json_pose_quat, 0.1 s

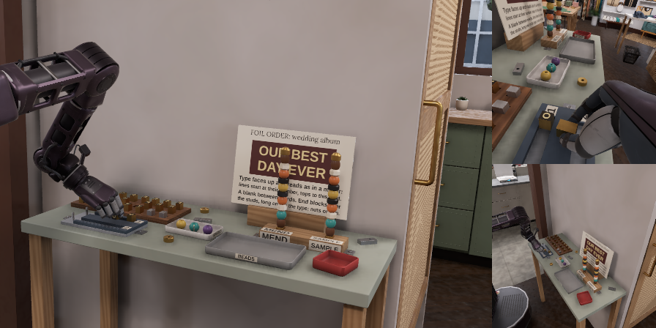R 479 2 40, 53 9 -84, 18 -98 0, 2, tips 12 29 104, 13 50 105, 6 36 58, -8 34 51, -17 34 47. Base. Camera -260 -1119 462, 71 67 -21, 70 -72 5
{"arm": {"position": [0.479, 0.002, 0.040], "rotation": [0.024, -0.956, -0.088, -0.278], "gripper": 0.002, "thumb": [0.012, 0.029, 0.104], "index": [0.013, 0.050, 0.105], "middle": [0.006, 0.036, 0.058], "ring": [-0.008, 0.034, 0.051], "little": [-0.017, 0.034, 0.047]}, "base": [0.000, 0.000, 0.000]}

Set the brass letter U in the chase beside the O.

{"arm": {"position": [0.483, -0.022, 0.047], "rotation": [0.022, -0.974, -0.169, -0.148], "gripper": 0.000, "thumb": [0.014, 0.045, 0.098], "index": [0.016, 0.033, 0.099], "middle": [0.006, 0.036, 0.055], "little": [-0.017, 0.033, 0.045]}}
